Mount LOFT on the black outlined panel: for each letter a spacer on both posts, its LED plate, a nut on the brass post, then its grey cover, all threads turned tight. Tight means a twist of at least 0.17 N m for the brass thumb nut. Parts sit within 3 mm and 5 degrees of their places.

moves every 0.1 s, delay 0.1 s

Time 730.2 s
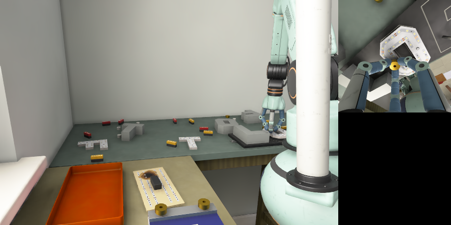C515 R613583498500600500556500417019t500483646i517506646m487510646e597444458

R501492500t500497500i502502500m497501500
R501490500t500495500i503503500m496502500
R500491500t500494500i504504500m494503499
R499495500m495502500
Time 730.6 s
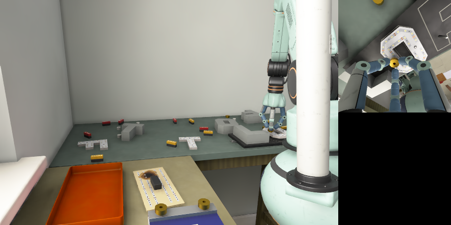C515 R613579498500600500556500417028t500478646i520510646m482512647e597442455

Rt500498501
Rm498500500
hold
R499499500t500494500i505504500m494502500
R496496504500497500500t500482500i516510500m485508500
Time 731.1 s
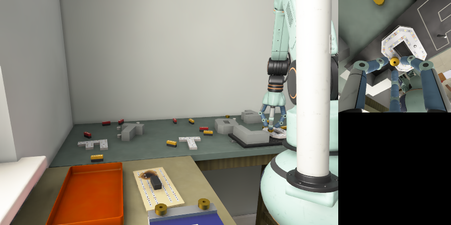C515 R613579498500600500556500417034t500475647i522512646m478513646e597442455

R490492508500493500500t500472500i525515500m475514500
R481492515500487500500t500466500i531518500m469518500
R474494520500481500500t500472500i528516500m472516500
R468496526500477500500t500482499
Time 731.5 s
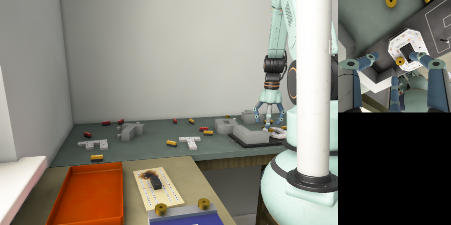C515 R605575504501600500571500429110t500437647i554531648m445531648e593442455

R464498528500474500500t500489499
R462499529500473501500
R463500529500473501500
R463501530500473501500t500501500
